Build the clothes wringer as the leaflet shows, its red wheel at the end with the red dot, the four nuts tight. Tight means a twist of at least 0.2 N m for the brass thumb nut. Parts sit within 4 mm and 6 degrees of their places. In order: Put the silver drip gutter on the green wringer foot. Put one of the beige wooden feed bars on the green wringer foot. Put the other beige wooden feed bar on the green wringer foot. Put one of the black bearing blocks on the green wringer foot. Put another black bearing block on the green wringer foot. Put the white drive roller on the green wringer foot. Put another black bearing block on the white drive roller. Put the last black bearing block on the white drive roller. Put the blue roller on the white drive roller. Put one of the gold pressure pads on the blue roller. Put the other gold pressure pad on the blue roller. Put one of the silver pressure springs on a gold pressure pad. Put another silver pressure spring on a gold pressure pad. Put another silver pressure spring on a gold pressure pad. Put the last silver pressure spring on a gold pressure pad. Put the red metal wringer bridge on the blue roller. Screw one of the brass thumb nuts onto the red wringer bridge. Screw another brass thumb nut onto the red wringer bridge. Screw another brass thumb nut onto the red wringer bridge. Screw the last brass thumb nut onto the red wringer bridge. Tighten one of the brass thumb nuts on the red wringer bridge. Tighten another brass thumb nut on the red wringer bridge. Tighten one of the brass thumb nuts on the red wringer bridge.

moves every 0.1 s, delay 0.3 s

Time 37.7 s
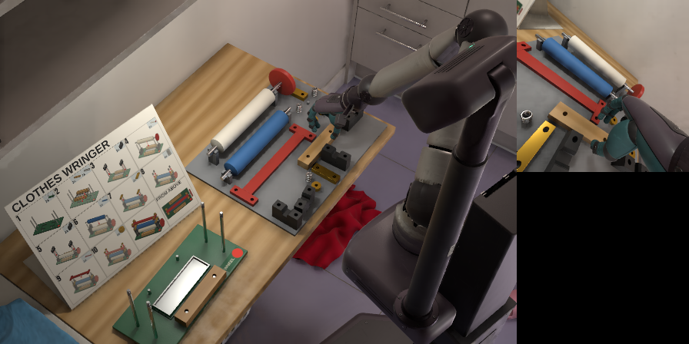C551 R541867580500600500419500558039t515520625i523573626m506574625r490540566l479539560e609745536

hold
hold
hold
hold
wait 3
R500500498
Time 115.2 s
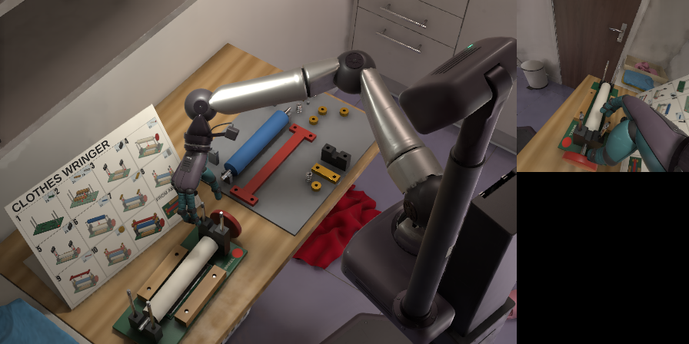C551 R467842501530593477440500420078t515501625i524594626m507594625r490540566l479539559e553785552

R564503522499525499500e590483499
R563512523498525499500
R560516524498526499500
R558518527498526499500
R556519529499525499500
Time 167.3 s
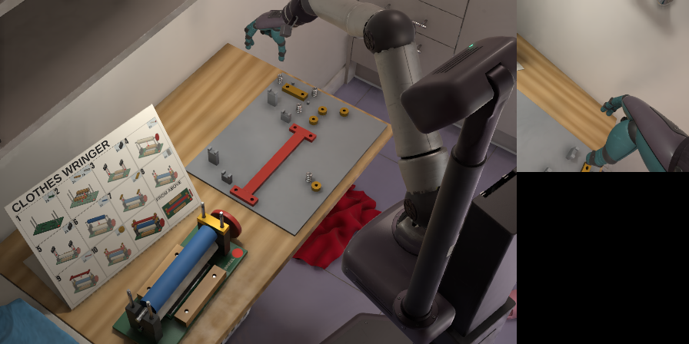C551 R502828618493600501413493548079t515500625i523594626m506594625r490540566l479539560e562742532

R550506513496505491500e515508510
R533503507
R518501504499502497500
hold
hold
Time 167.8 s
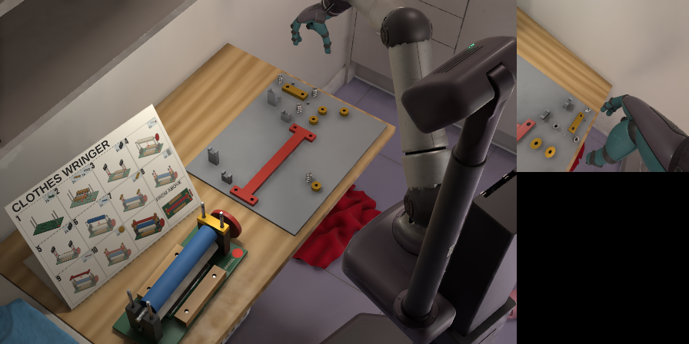C551 R533833629510599492418513556079t515500625i523594626m506594625r490540566l479539560e572747540

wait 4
R499499498
hold
hold
R500499498
hold
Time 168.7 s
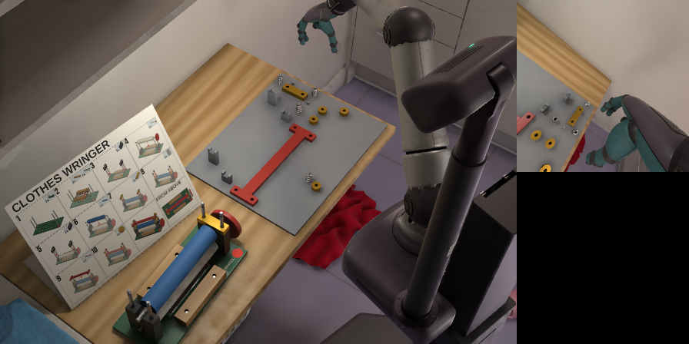C551 R538834630513599491419515557079t515500625i523594626m506594625r490540566l479539560e574747540

hold
R500509499t500499500i500501500m501501500
R500520499
R500533498
R501539498m500501500
R501543498500500500500
R501545499
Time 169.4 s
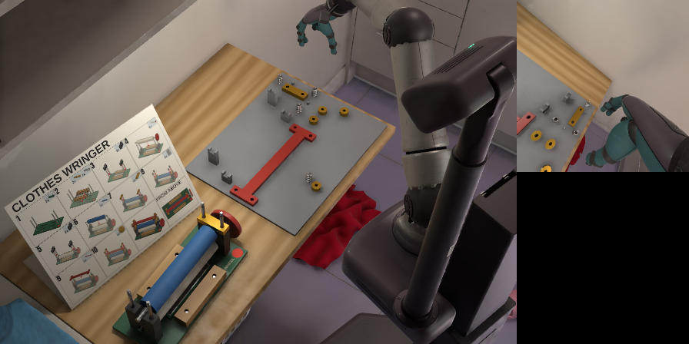C551 R537835630513599491419515557080t515499625i523595626m506594625r490540566l479539560e573748541

R500545499
R500544499
R501540498
R501535499
R500527499500500500500
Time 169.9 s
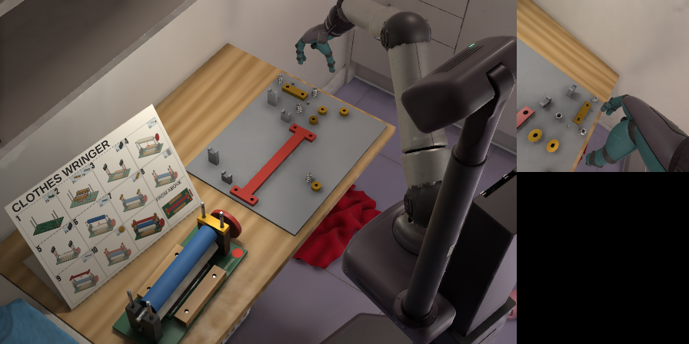C551 R537853629513599491419516557081t515499625i523595626m507595625r490540566l479539560e574755546

R500520499
R500512499
hold
hold
hold
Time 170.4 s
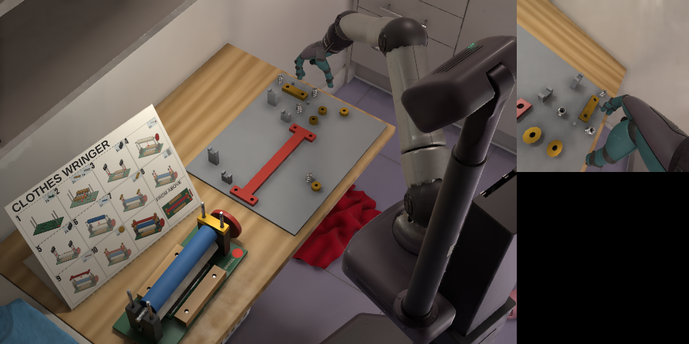C551 R537867629513599491419516557081t515499625i523595626m507595625r490540566l479539560e574762550

hold
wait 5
R501507499
R501515500
R501520500
R501519500
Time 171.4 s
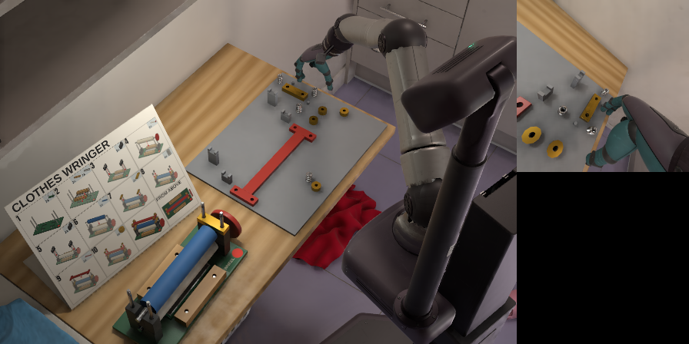C551 R537868629513599491419516557081t515499625i523595626m507595625r490540566l479539560e574763551

R500512499
hold
R498501496
R496500493
R494499490
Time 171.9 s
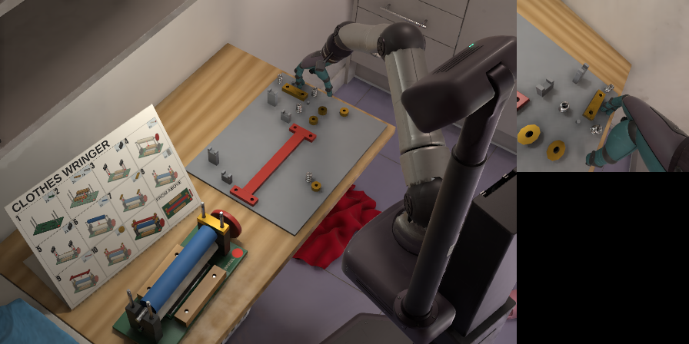C551 R538875629513599491419516557081t515499625i523595626m507595625r490540566l479539560e574767553

R492499488
R491499486
R491499486i501500500
R492499488
R494499490
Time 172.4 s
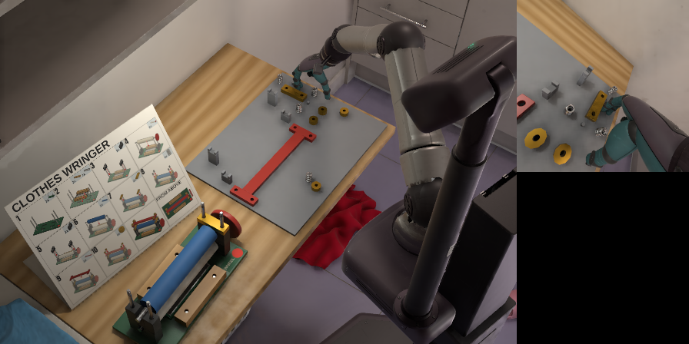C551 R536875627513599491419516557081t515499625i523595626m507595625r490540566l479539560e574766552

hold
R499498497
R500490499i500501499
R498482500501500501500
R488481500503500504500
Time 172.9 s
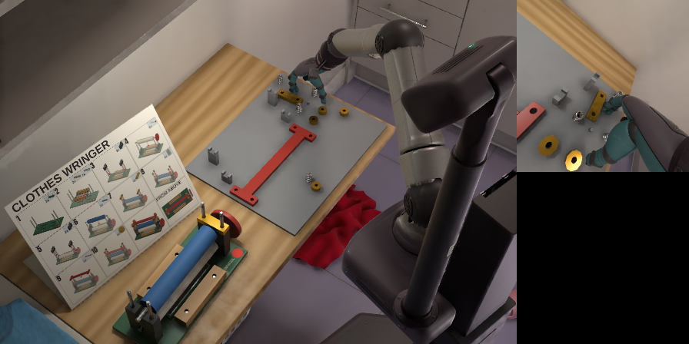C551 R533875623513599491419516557081t515499625i524595626m507595625r490540566l479539560e572763551

R477486500505500507500
R471494500506500508500
R471497501506500508500i500499501
R476499500505500507500
R482499500504500505500
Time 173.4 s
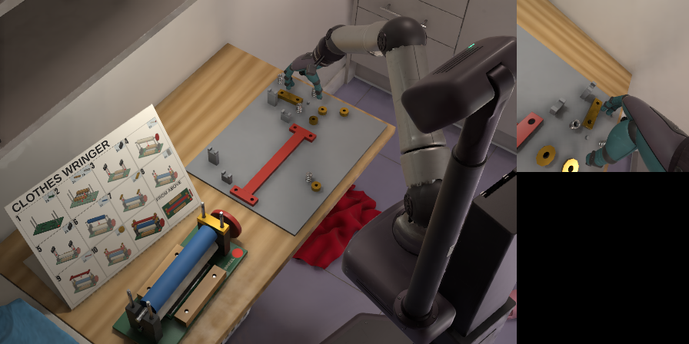C551 R528870623508599494419510557082t514499625i524596625m507595625r490540566l479539560e573761549

R489500499
R495500499501500502500
hold
R500500500
hold
